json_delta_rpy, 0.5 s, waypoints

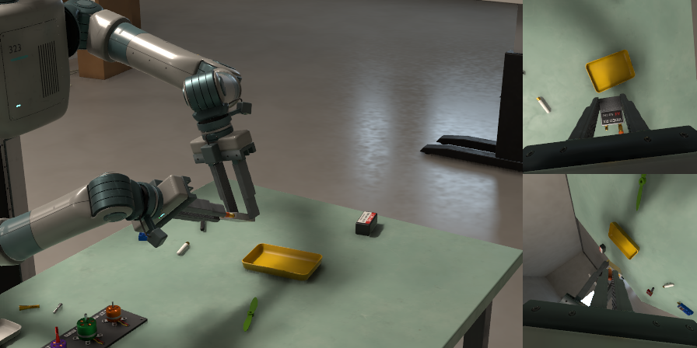R 718 -159 167, 26 88 -41, -73 -10 -68, 8. L 726 -70 136, 30 4 -95, 95 -14 29, 45. Camera 1555 -1459 857, -46 81 -37, 87 49 -1

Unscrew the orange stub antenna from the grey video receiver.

{"right": {"position": {"x": -0.5, "y": -1.6, "z": 1.0}, "rotation": {"roll": -41.3, "pitch": -47.4, "yaw": 48.7}, "grip": 0.00}, "left": {"position": {"x": -0.2, "y": 0.0, "z": 0.0}, "rotation": {"roll": 0.1, "pitch": 0.0, "yaw": -0.1}, "grip": 0.27}}
